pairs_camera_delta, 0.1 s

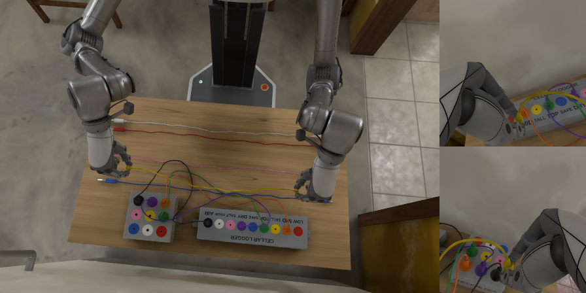R -256 59 831, 26 37 89, -22 92 -32, 2, tips 16 38 134, 17 63 136, 7 48 68, -11 46 61. L 221 125 846, -25 32 91, -4 -95 32, 0, tips 16 -38 135, 17 -61 136, 7 -49 68, -11 -46 60. Base. Camera 1045, -1 -31 -95

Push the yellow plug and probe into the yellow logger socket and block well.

R: position x=+18 y=+47 z=-13 rotation rx=-2.1 ry=+9.2 rz=-1.7 grip=-2 thumb thumb_x=+2 thumb_y=+16 thumb_z=-5 index index_x=+2 index_y=-14 index_z=-5 middle middle_x=+0 middle_y=+0 middle_z=+0 ring ring_x=+0 ring_y=+0 ring_z=+0 | L: position x=-16 y=+45 z=-11 rotation rx=-0.5 ry=-9.1 rz=+1.9 grip=-1 thumb thumb_x=+2 thumb_y=-15 thumb_z=-5 index index_x=+3 index_y=+16 index_z=-6 middle middle_x=+0 middle_y=+1 middle_z=+1 ring ring_x=+0 ring_y=+0 ring_z=+0 | base forward=+0 left=+0 turn_left=+0.0
